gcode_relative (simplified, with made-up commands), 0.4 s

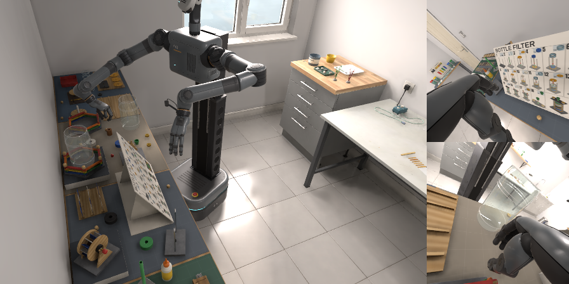R 475 -353 74, -2 4 -100, -49 87 5, 28, tips 17 24 124, 26 69 125, 6 69 124, -13 40 66. L 543 340 272, 0 1 -100, -87 -50 0, 96, tips 17 13 122, 29 -106 123, 6 -107 125, -18 -107 121. Base. Camera 1332 1136 1143, -64 -47 -61, -63 78 6

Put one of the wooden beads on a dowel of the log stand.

T1 G91 G1 X9.8 Y8.3 Z6.0 A-0.2 B-0.2 C15.4 S27.7
